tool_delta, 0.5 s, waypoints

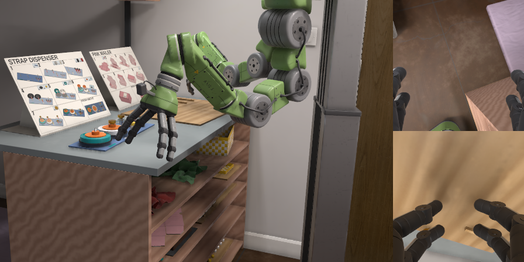R 19 369 2285, -1 96 27, -100 0 -6, 39, tips 18 -27 146, 18 28 146, -18 28 146, -18 -27 146. L -119 316 1101, -33 91 -26, -75 -8 66, 126, tips 18 74 147, 18 -74 147, -18 -74 147, -18 74 147. Base. Camera 449, 1 24 97, 100 -3 0

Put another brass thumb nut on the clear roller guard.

R380421551503493509499t500500500i500500500m500500500r500500500 L500500499500500500500 B500500500
